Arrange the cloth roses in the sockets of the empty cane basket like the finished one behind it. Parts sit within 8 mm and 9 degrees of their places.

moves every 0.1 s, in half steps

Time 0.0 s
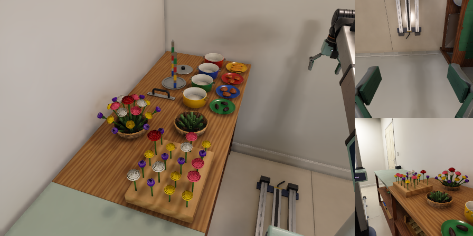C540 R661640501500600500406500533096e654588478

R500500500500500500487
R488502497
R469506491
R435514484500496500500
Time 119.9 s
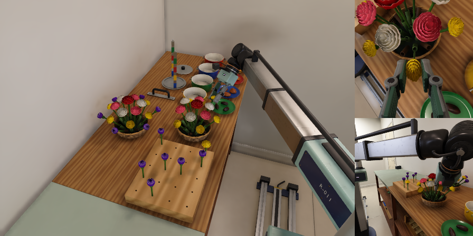C540 R543669489450576459449513585022e575626487

R483534485
R483534485
R484530488
R488520492
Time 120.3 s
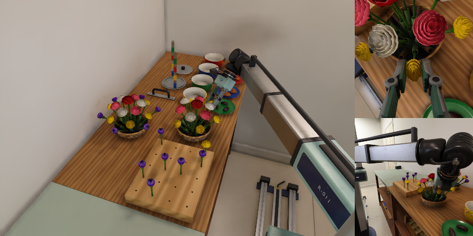C540 R540674486450576459449513585022e573630485

hold
R496504498
hold
hold
hold
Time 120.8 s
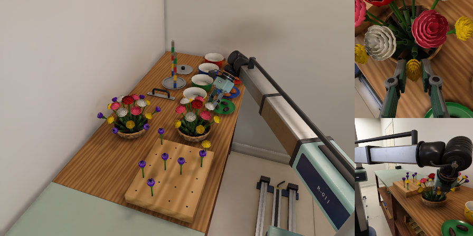C540 R539675486450576459449513585022e572632485

R501500498500500500524
hold
hold
hold
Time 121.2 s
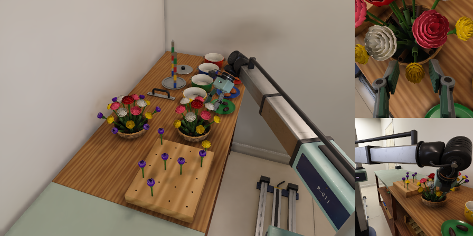C540 R539675486450576459449513585046e572632484

R501496503
R509480509
R520462514
R529440505502502496500
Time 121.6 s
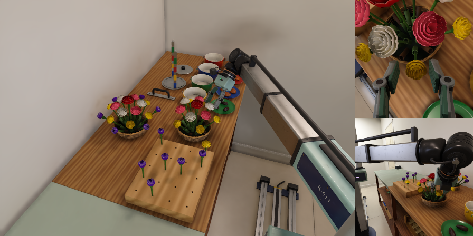C540 R541672487450576459449513585046e573630485

R531426486504504493500
R524422447507508486500
R514424413511512481500
R498438386513516478500
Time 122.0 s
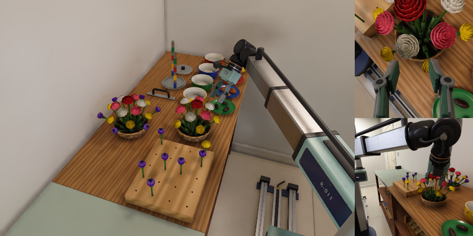C540 R544660479454581464454513588046e575618478

R486452369516516477500
R475474361517518475500
R469488360517518475500
R462504359517518475500
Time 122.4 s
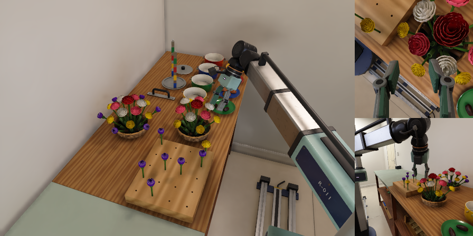C540 R541656458462589476464510593046e569609451

R459516362519518476500
R456528363519520476500
R455536364518520478500
R457548374517518479500
